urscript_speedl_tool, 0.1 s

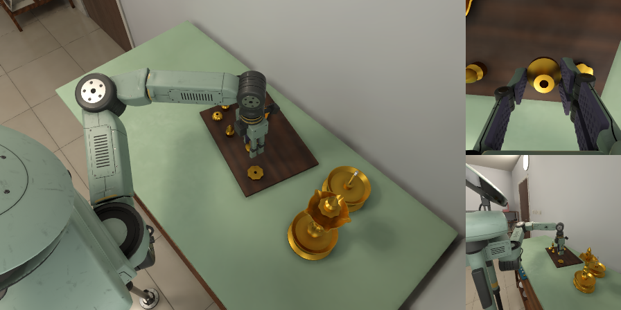R 51 820 540, 4 100 3, 52 0 -85, 39. Base. Camera 901, -1 85 52, 100 1 0

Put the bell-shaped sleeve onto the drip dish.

speedl(in_tool([0.122, 0.173, -0.115, -0.09, -0.03, 0.00]), a=5)
rq_move(191)
set_base([0.000, 0.000, 0.00])
